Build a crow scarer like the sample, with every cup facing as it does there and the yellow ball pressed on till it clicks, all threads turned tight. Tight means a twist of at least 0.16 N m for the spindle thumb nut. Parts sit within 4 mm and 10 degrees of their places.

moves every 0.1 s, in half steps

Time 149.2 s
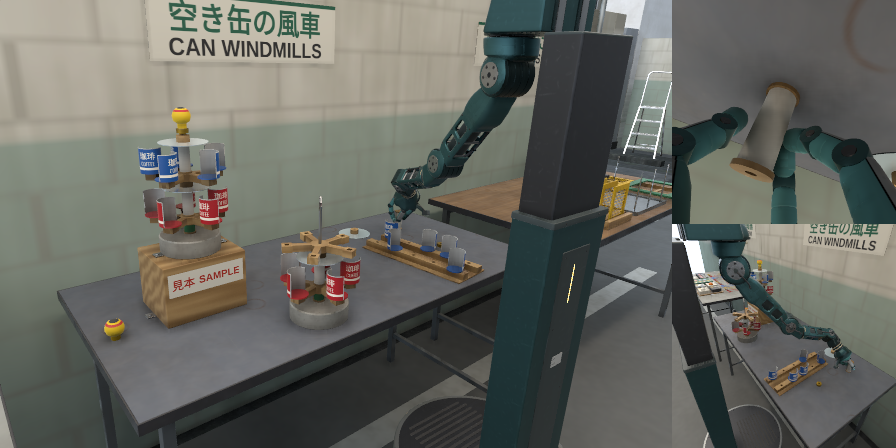C518 R563648715475582552410501456022t500458656i507504652m493504652e584574622

Rt500504501
Rt500506501
Rt500506500
Rt500507500
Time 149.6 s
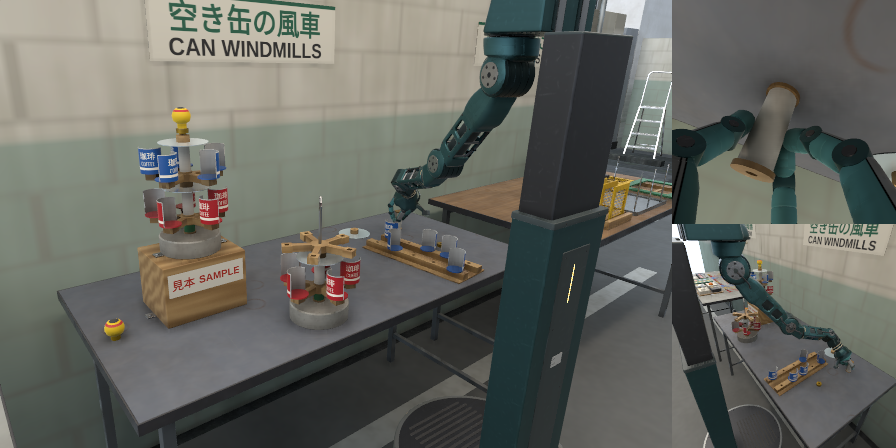C518 R563648715475582552410501456017t500464657i507504652m494504652e584574622

Rt500508499
R500496500t500508499i497498498
R500482500t500509498i496498497m504498497
R500464498i495497497m505497497
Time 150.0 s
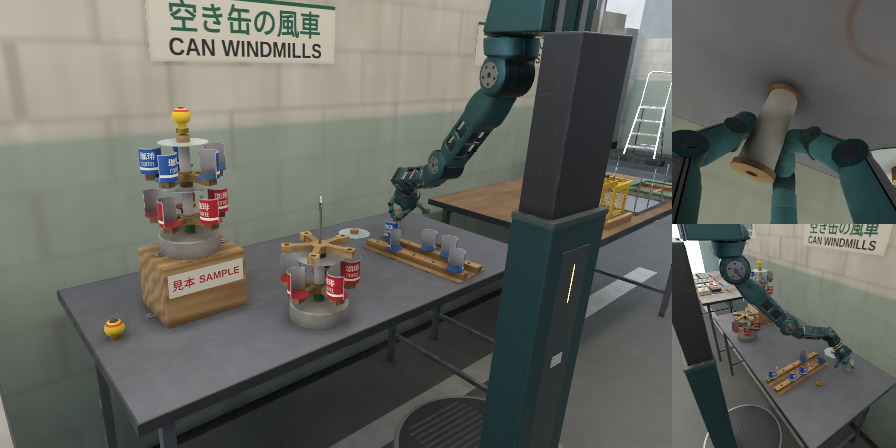C518 R563645715475582552410501456014t500467657i506503651m495503650e584574621

R493446490496498498500i494497496m505497496
R483436477490494495500t500508499i494496496m506497497
R461428452483484491500
R444426427477474489500
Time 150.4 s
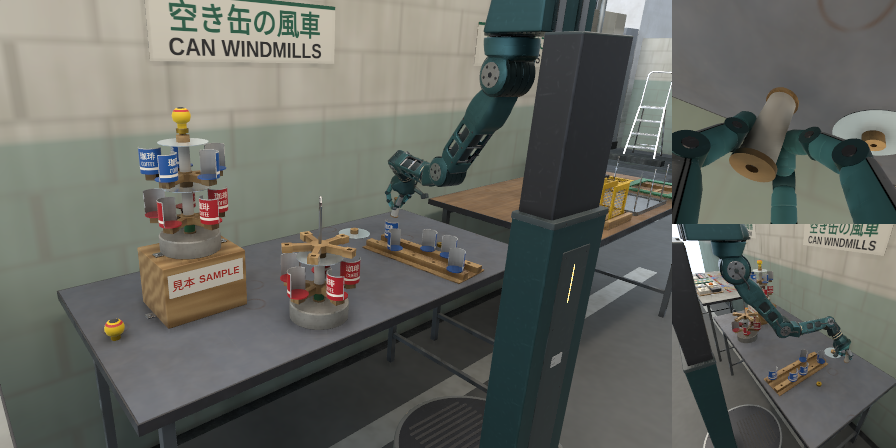C518 R557631707476587543414501449012t500466658i505503651m497502650e585578615

R433432409473466489500
R431438404473460489500m499501500
R430446398474454491500
R432448395476452493500m498501500
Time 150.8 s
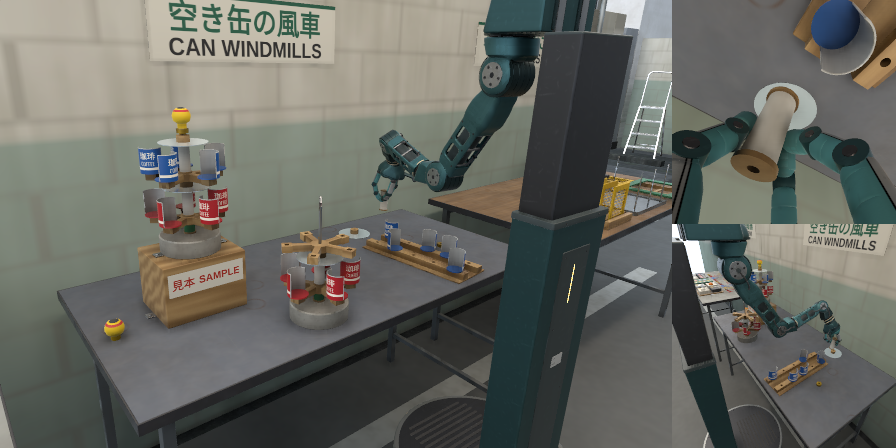C518 R545620689473594522429496430014t500467658i506503651m495503650e581581609

R432452395478450495500
R432454395478446497500i493496496m501499500
R434454393480442497500
R436456391484440499500i492496495
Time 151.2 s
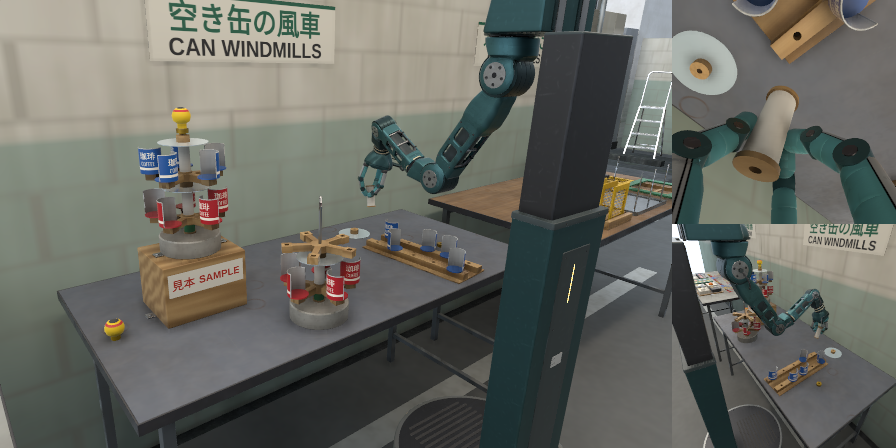C518 R529609663473596494465485407015t500467658i507504651m493504651e577581606

R436458389484438501500
R438458389486436503500
R440456389488434505500
R442456387488434505500
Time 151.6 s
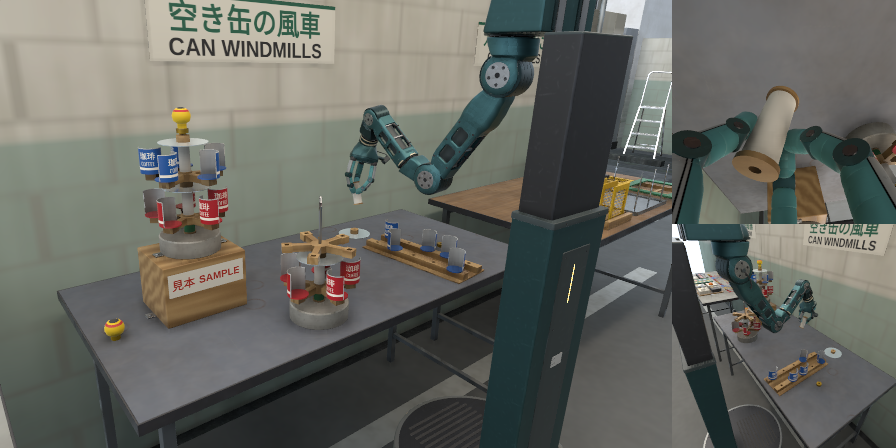C518 R517600639479595475511477403015t500467658i506504651m493504651e571580602

R442456385490434507500
R442456385492434508500
R446458385493436510500
R448456383491438513500
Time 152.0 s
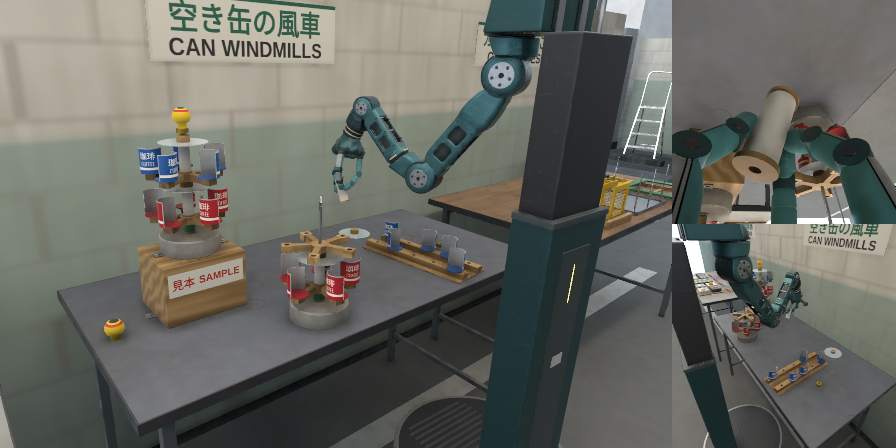C518 R505591614489592463555474420015t500467658i506504651m493504652e564578597

R450456381491440515500
R452454382493444514500
R454454382493448516500
R456454380491452517500
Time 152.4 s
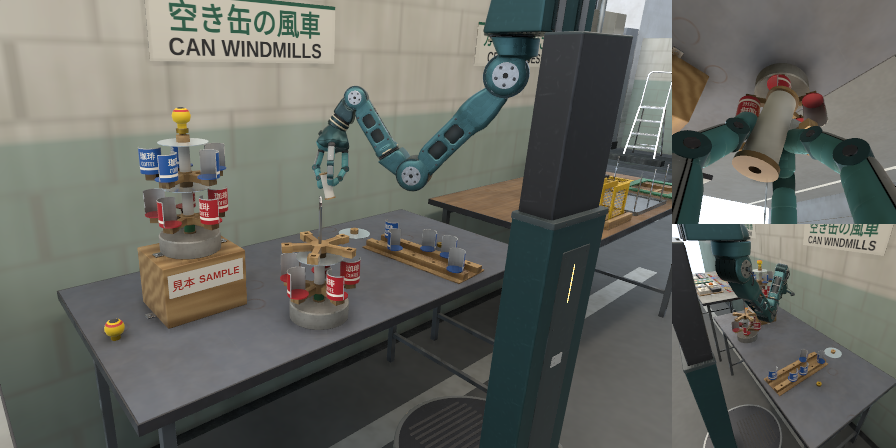C518 R496581589496589455584479451015t500467658i506504651m493504652e556575591

R458454380491456515500
R459454378491460515500
R464454380491464515500
R465452378491468515500
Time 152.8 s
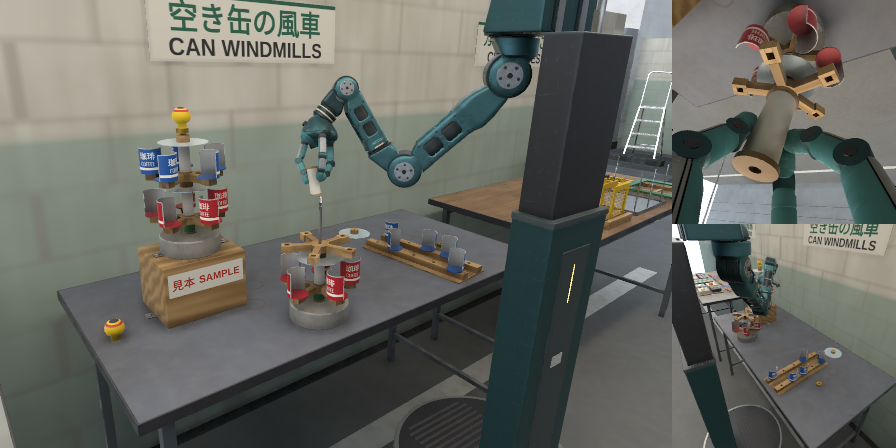C518 R488571563501587450597486478015t500467658i506504651m493504652e547570582

R468450380491472515500
R470452379489476515500
R470454387489480515500
R475458399491484515500
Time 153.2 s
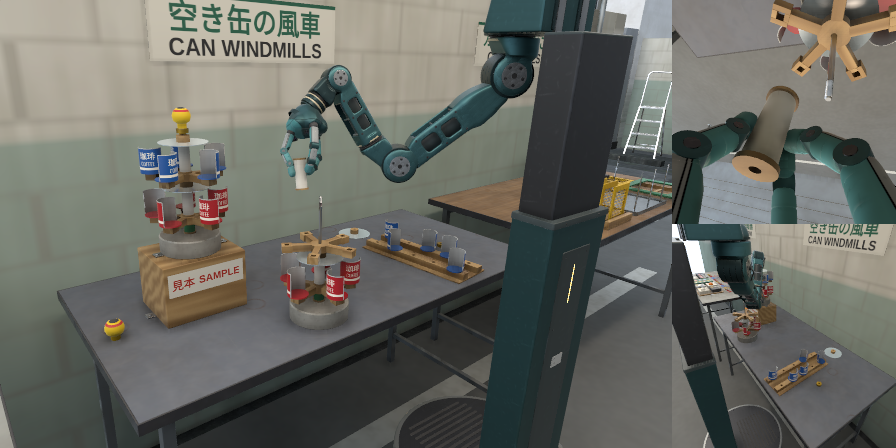C518 R482562540502584445600494495015t500467658i506504651m493504652e540564571

R482470427495490510500
R490482454496494506500
R495490480
R500496496498500502500
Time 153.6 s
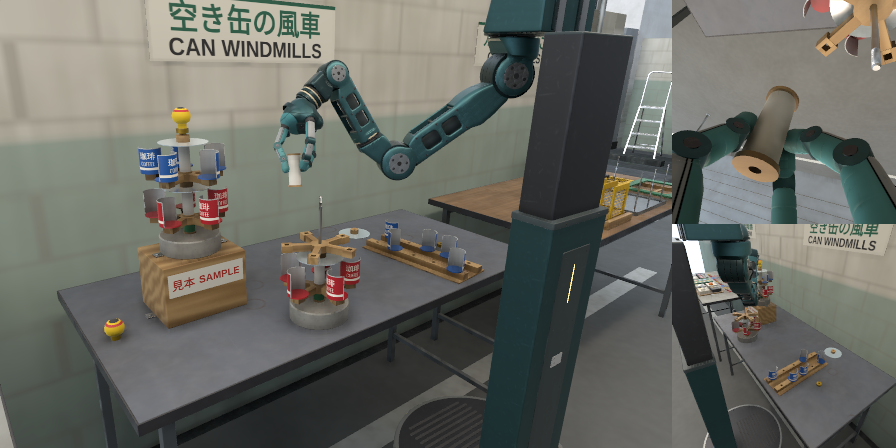C518 R479557529501582443600499500015t500467658i506504651m493504652e538561565

hold
hold
R523506517510500503500
R546510534522500505500
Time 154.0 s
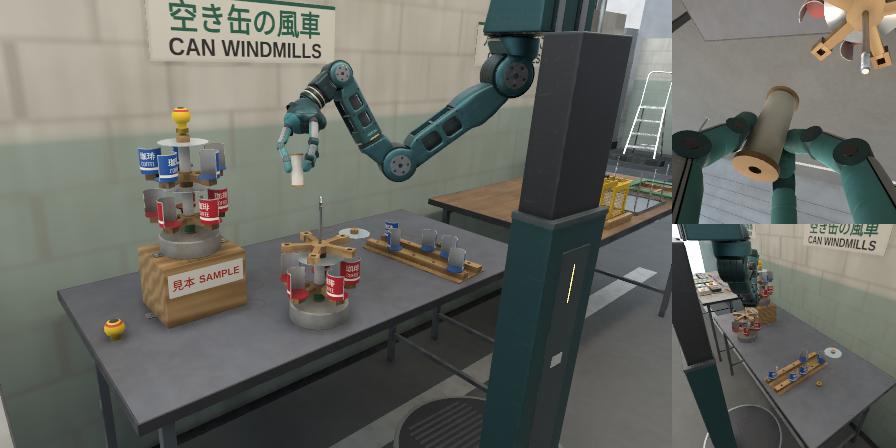C518 R482558531499585447600501500015t500467658i506504651m493504652e539562566

R558514541526500507500
R558516541524500507500
R548524535516500503500
R533528526
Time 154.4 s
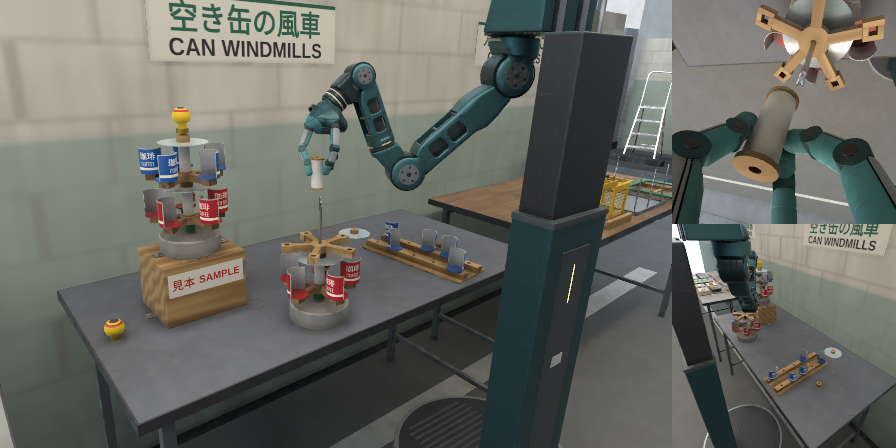C518 R493563540495591459600505500015t500467658i506504651m493504652e544568566

R519520515
hold
hold
hold
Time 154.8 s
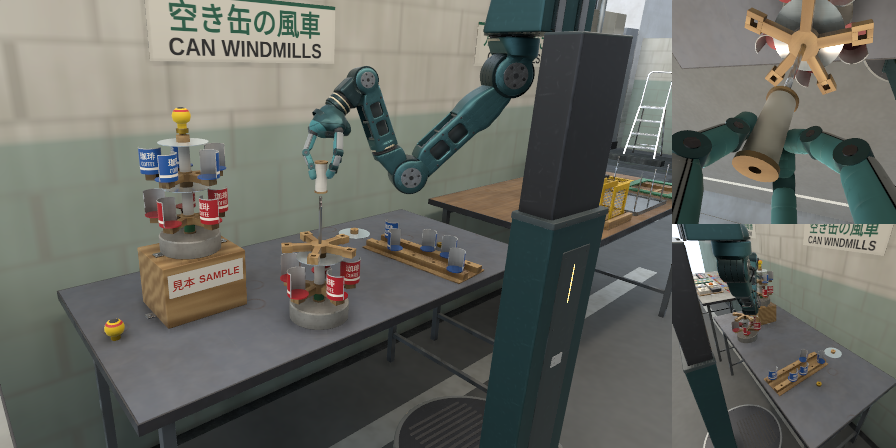C518 R495564541496591459600505500015t500467658i506504651m493504652e547570567

R500508500502498500500
R498516500
R498518500
R500516500
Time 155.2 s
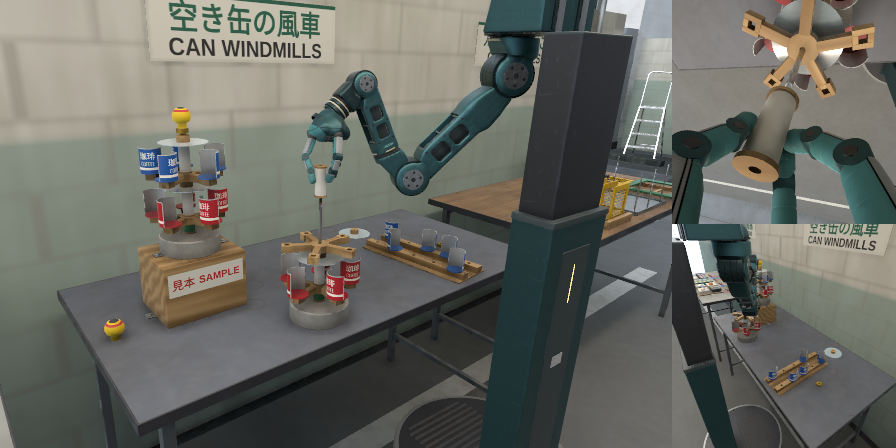C518 R494567541496592460600504501015t500467658i506504651m493504652e548571567

hold
hold
hold
R500524500
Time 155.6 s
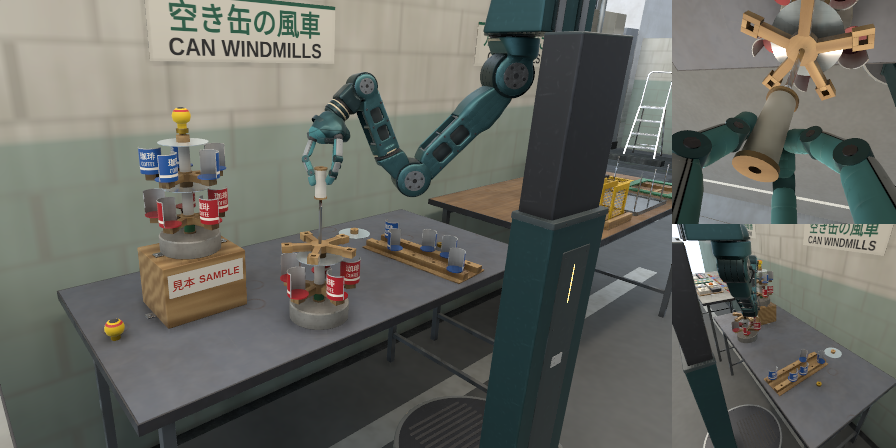C518 R494568541496592460600505501015t500467658i506504651m493504652e549572567

R500548500
R502564500
R500568500
R500572500
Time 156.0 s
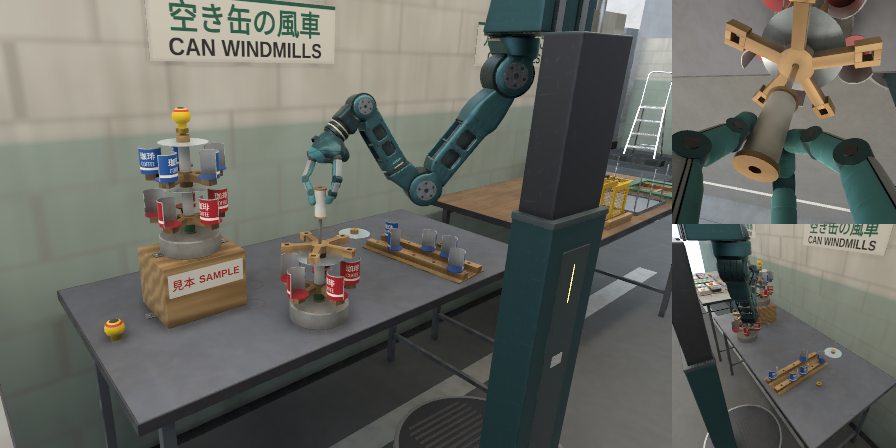C518 R494582541496592460600504501015t500467658i506504651m493504652e557578567

R500572502
R502564502
R502554502
R500540500
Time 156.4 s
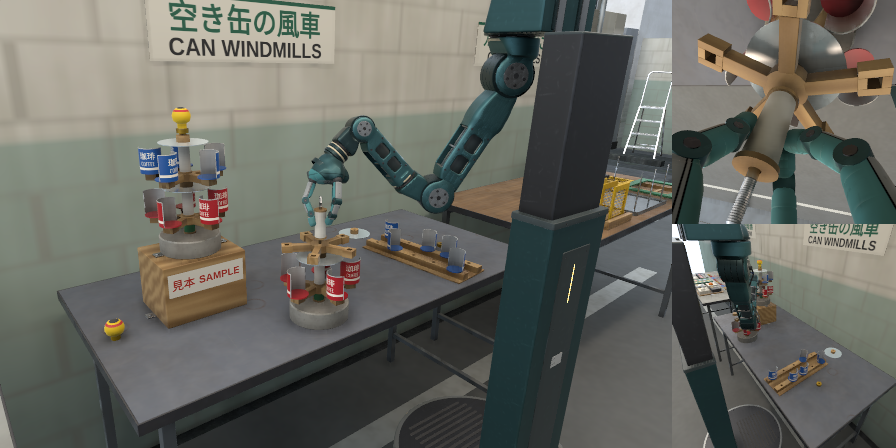C518 R495595541496592460600504501015t500467658i506504651m493504652e565583568

R500528500
R500514500502500500500
hold
hold
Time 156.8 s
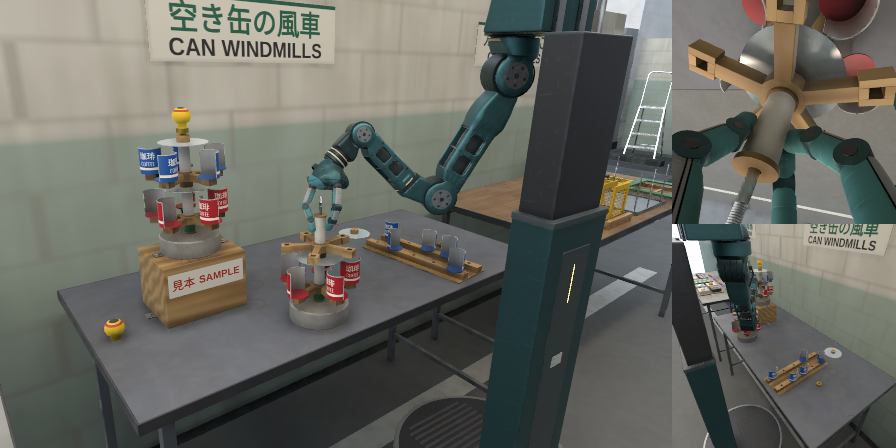C518 R495598541496592461600505501015t500467658i506504651m493504652e567584568

Rt500496499i499500500m500500501
Rt500494500
hold
Rt500493500
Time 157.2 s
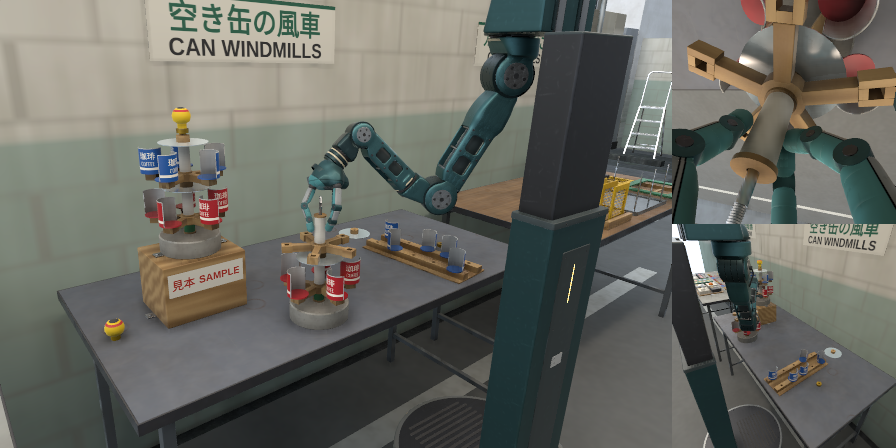C518 R495598541496592461600504501020t500462658i507504651m492505653e567584568

Rt500497498i500500501
Rt500497499
Rt500497498
Rt500497498
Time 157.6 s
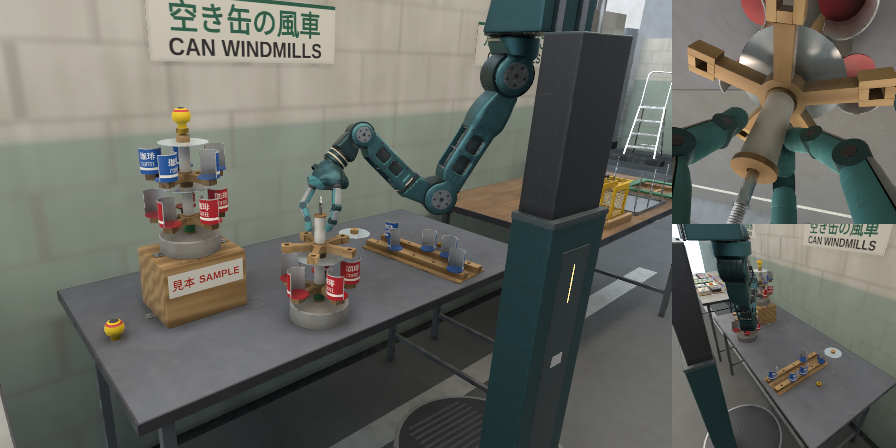C518 R495598541496592461600504501023t500458656i507504652m492505653e567584568

Rt500497498
Rt500497498
Rt500495499
Rt500495499
R500496502t500506499i506504500m494503500
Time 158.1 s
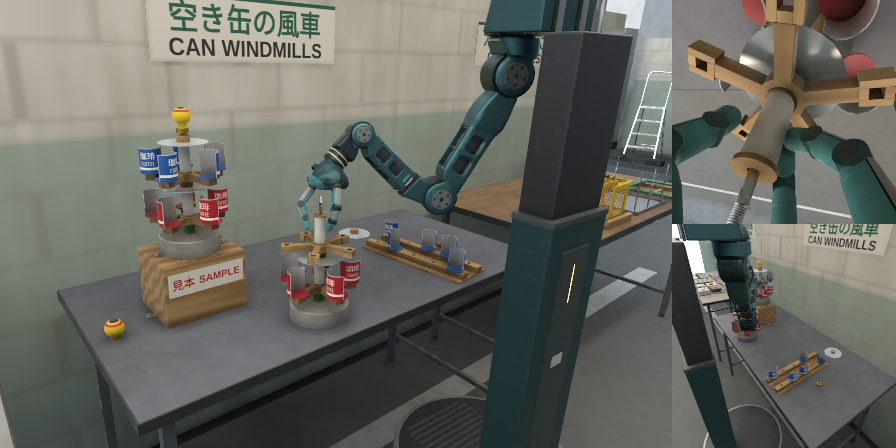C518 R494598541496592461600504501027t500452654i507504653m492505653e567584568

R502480508t500513499
R505462518
R505450526500502500500t500512499
R506448534500504498500t500513500
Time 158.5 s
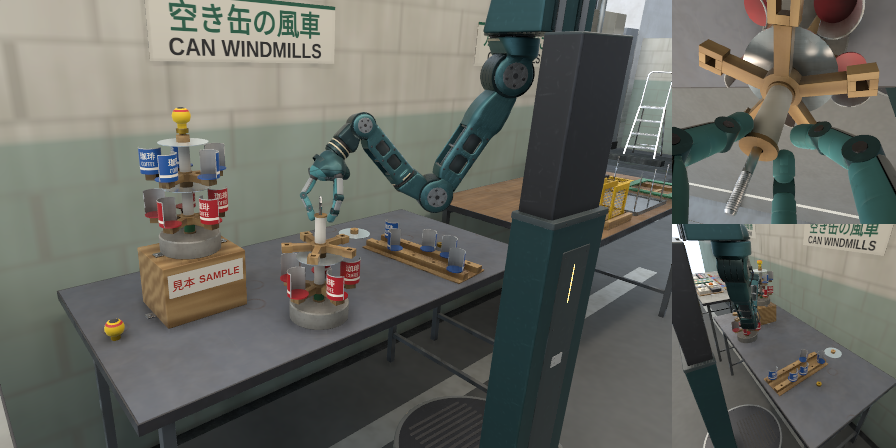C518 R495591544496592461600505501027t500464653i513508653m487508653e564583569

R513462553500512494500t500503499i496497498m505497498
R522484575499522488500t500505498i492495496m508495495
R531510596499536484500t500507496i488493493m512493492
R536528610499546482500t500502500i503502501m496502501
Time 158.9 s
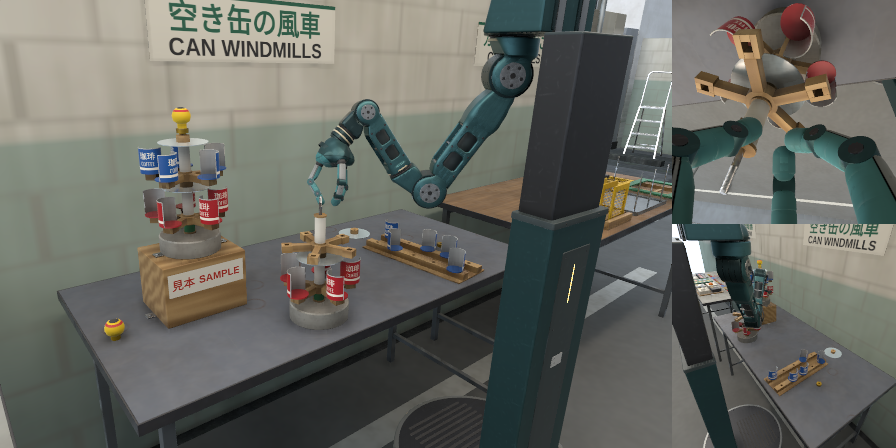C518 R499587559496592461599498484012t500473651i507504649m493504649e563582575

R540542616499552482500t500505501
R540548614501554482500t500507503
R542552612501556484500t500509501
R542552610503558488500t500500499i498499499m503498499
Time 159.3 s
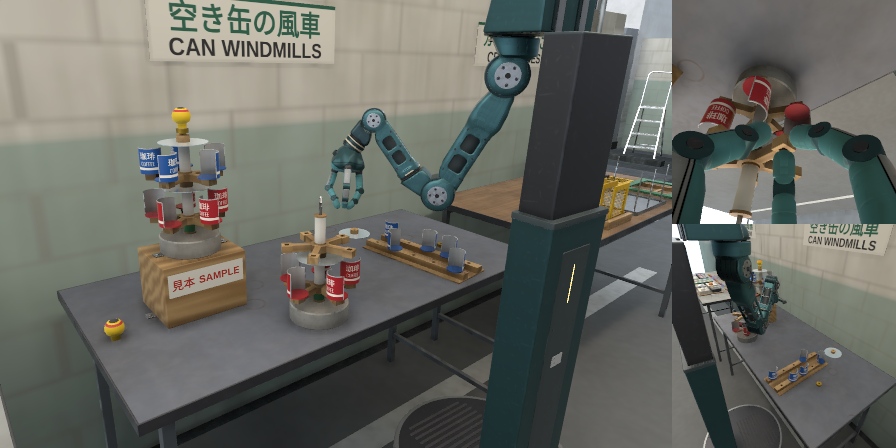C518 R508596583492592462584486448016t500481653i513507652m487508652e573586581

R544554610504560492500t500503497i492495496m508495496
R544554610506560494500t500502500i499500500m501499500
R546552606506558496500t500507499i497498498m503498498
R543548600508556500500t500509498i495497497m506497497
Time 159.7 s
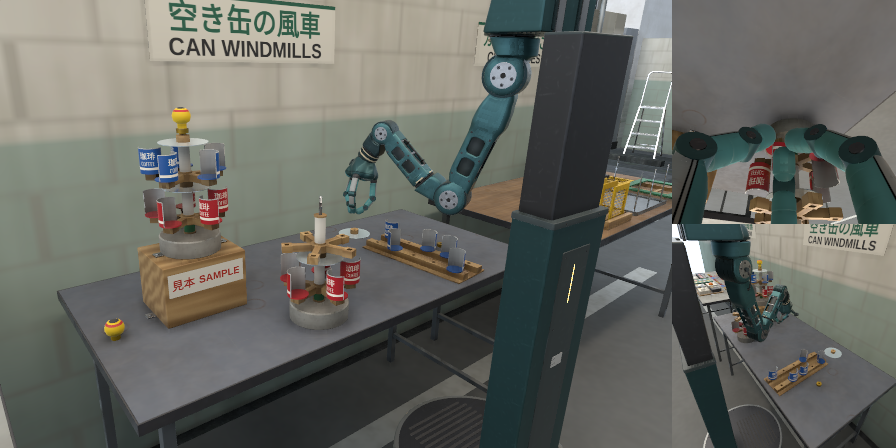C518 R517608607482594470553483417008t500484651i509505650m491505651e583590583

R534538578508544502500t500509496i491495495m509495495
R523526553506530502500t500497502i506503503m494503503
R511514527504514500500
hold
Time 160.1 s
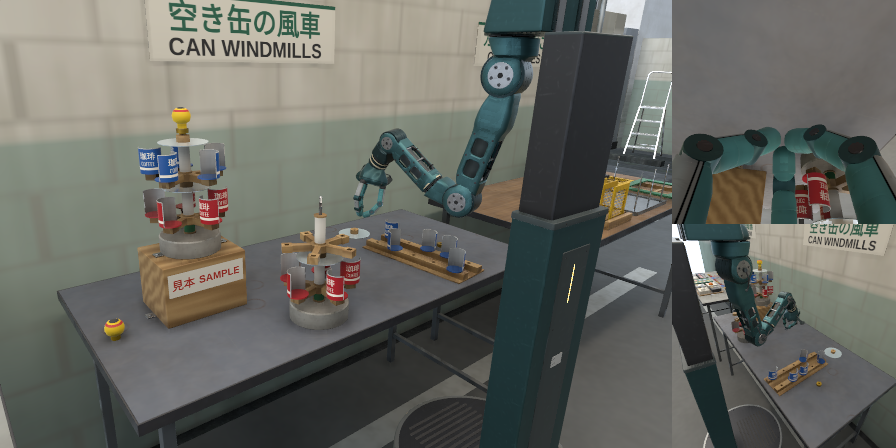C518 R522614619475594478532487406008t500486651i510506651m490506651e589591583

Rt500498501
R500500498500500500500
B499500500
B491500500
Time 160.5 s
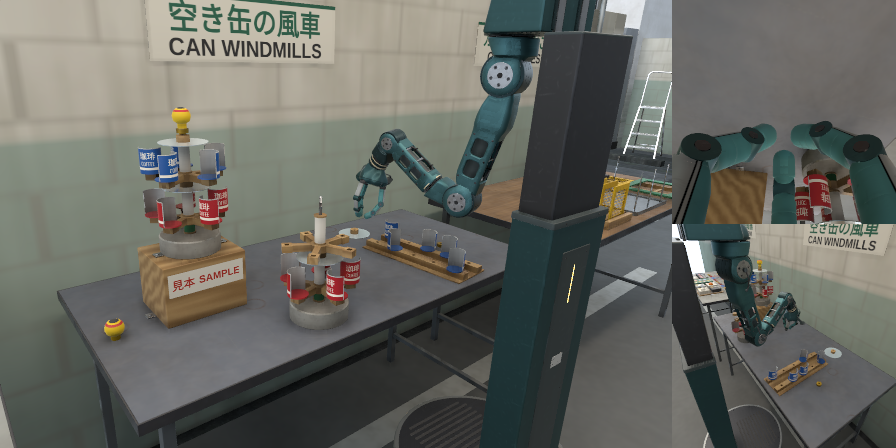C518 R522614619475594478532487406014t500484652i513508652m487508652e589591582

B477500500
B462500500
B450500501
B443500501
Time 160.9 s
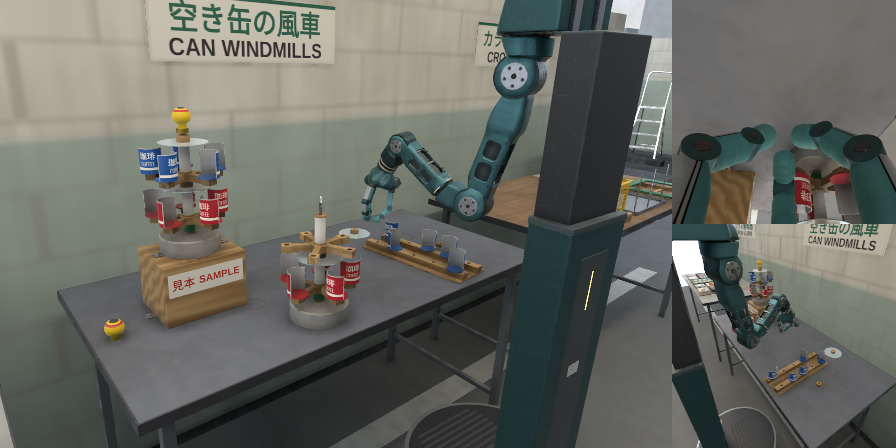C518 R530614608475594478532486406014t500484652i513508652m487508652e597591571

B443500501
B449500500
B459500500
B474500500
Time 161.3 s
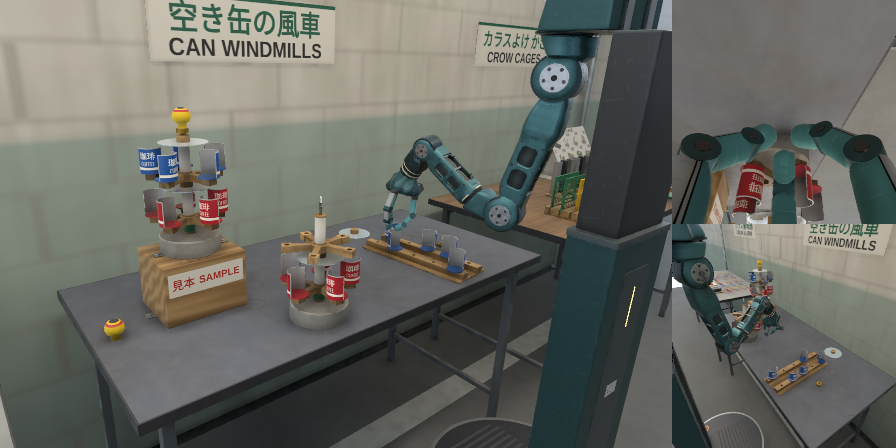C518 R543613589475594479532487406015t500484652i513508652m487508652e609591553

B490500500
hold
hold
R496502504500500500500
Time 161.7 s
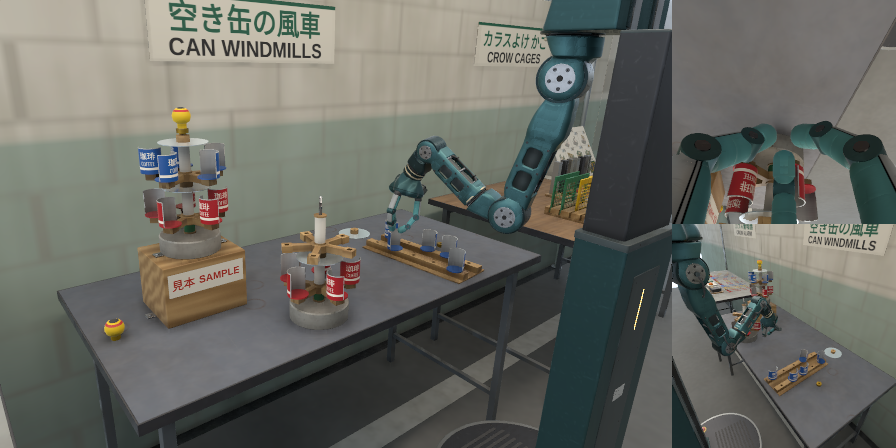C518 R544614588475594478532487406015t500484652i513508652m487508652e611591551

hold
hold
hold
hold
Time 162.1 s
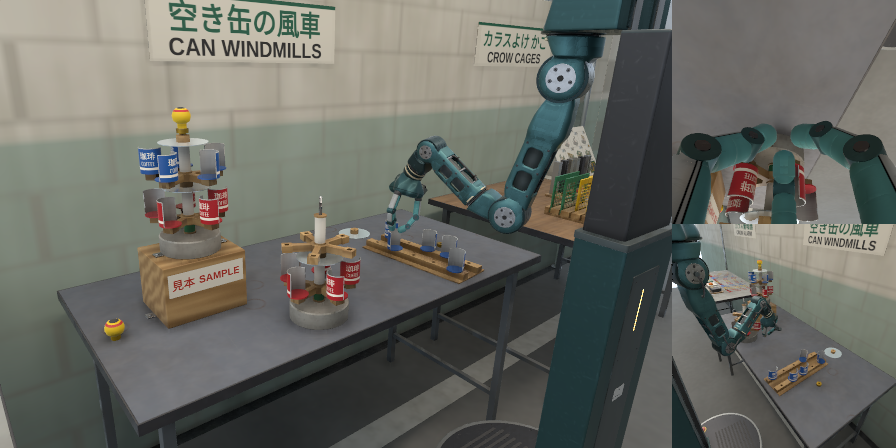C518 R544613587475594479532488406015t500484652i513508652m487508652e611591551

R502502504500502500500
R519506511496514496500
R541512522494528492500
R566518535489544491500
